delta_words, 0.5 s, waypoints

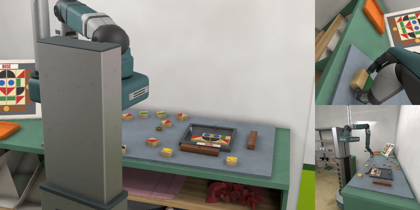R -393 791 1798, 17 96 22, -80 0 60, 22, tips 15 21 124, 15 72 125, 7 43 67. Base. Camera 821, 1 33 94, 100 -2 0

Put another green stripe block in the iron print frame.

R right 79 up 65 away 20 cw 10 close 15t500511498i501489498m500502497 B500500500
